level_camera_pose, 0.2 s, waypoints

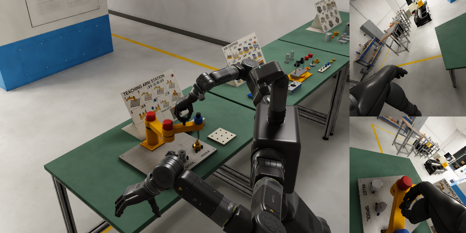R 15 975 1523, 0 100 0, -100 0 6, 15, tips 16 31 124, 23 62 125, 5 61 125, -10 42 56, -22 41 51. L -138 851 801, 0 100 0, 97 0 -24, 96, tips 15 12 123, 21 -106 124, 4 -106 125, -13 -107 122, -28 -104 102. Base. Camera 1234, -2 53 85, 100 3 0
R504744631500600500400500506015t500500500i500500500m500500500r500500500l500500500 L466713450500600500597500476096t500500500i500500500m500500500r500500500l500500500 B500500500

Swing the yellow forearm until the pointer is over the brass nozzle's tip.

R505744634500600500400500497000t503528488i498484494m500488494r500499501l501499501
